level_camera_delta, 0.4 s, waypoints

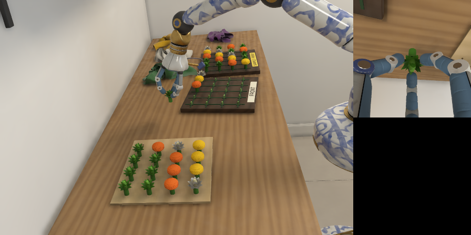R -85 541 1272, -29 96 0, -47 -14 -87, 28, tips 0 -22 146, 19 11 146, -20 11 146. Base. Camera 663, -5 45 89, 99 11 0

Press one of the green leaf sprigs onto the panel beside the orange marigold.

R553502591500503500485t500518492i478486487m522488487 B500500500
